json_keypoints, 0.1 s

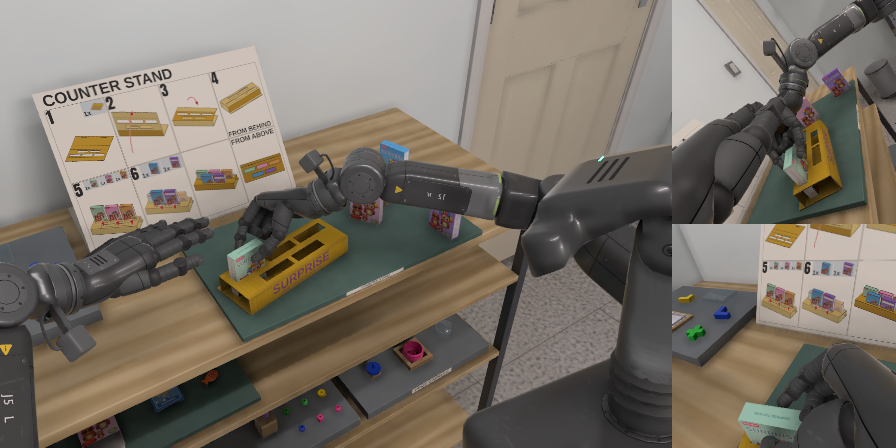R 619 214 87, -25 68 -69, 94 35 0, 15, tips 15 26 124, 15 68 126, 6 43 71, -10 41 63, -22 40 56. L 496 357 149, 23 -43 -87, -41 77 -49, 30, tips 55 -104 75, 27 -143 97, 4 -153 102, -17 -142 102, -39 -121 88. Base. Camera -110 377 697, 73 -32 -60, -40 -92 0
{"right": {"points": [648.8, 132.4, 170.1, 602.4, 207.7, 87.2, 634.9, 219.9, 87.4], "thumb": [15.1, 25.6, 124.2], "index": [15.2, 67.9, 125.7], "middle": [6.3, 42.8, 71.3], "ring": [-9.8, 40.8, 62.6], "little": [-21.8, 40.0, 56.1]}, "left": {"points": [468.5, 408.5, 253.5, 486.0, 376.5, 136.5, 506.5, 338.0, 160.7], "thumb": [55.3, -103.6, 74.7], "index": [27.1, -143.4, 97.1], "middle": [4.4, -153.4, 102.0], "ring": [-17.3, -141.7, 101.7], "little": [-39.5, -120.6, 88.2]}, "base": [0.0, 0.0, 0.000]}

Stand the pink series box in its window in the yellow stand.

{"right": {"points": [646.9, 120.7, 181.6, 605.3, 199.8, 99.6, 639.0, 210.1, 100.0], "thumb": [15.5, 25.7, 124.3], "index": [15.1, 67.6, 125.7], "middle": [5.8, 43.2, 73.0], "ring": [-9.8, 40.8, 64.5], "little": [-21.5, 39.7, 57.9]}, "left": {"points": [468.5, 408.6, 253.4, 486.0, 376.6, 136.4, 506.4, 338.3, 160.5], "index": [27.0, -143.4, 97.1], "middle": [4.4, -153.5, 101.9], "ring": [-17.6, -145.2, 97.0], "little": [-40.2, -122.6, 85.3]}, "base": [0.0, 0.1, 0.000]}
